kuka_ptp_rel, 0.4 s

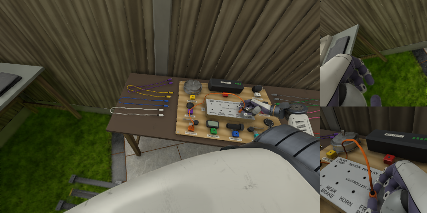R joints -25 41 48 65 103 -76 -33, 304 -610 866, 22 66 -72, 96 -28 3, 2, tips 19 35 106, 19 59 108, 6 46 63, -10 43 56, -22 42 51. L joints -19 63 51 125 73 -92 12, 390 470 1136, 0 0 -100, -100 1 0, 10, tips 17 -29 107, 18 -65 108, 6 -43 74, -10 -40 66, -21 -40 59. Torso joints 773. Base. Head -22 55. Camera 116 -26 1474, 53 -22 -82, -38 -93 0

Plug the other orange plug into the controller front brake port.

R: PTP_REL {A1 -3.13, A2 -4.71, A3 2.53, A4 7.32, A5 -2.93, A6 7.75, A7 7.82}
R: GRIP(0.0)
L: PTP_REL {A1 0.02, A2 0.07, A3 -0.04, A4 0.05, A5 0.01, A6 -0.01, A7 0.10}
L: GRIP(10.0)
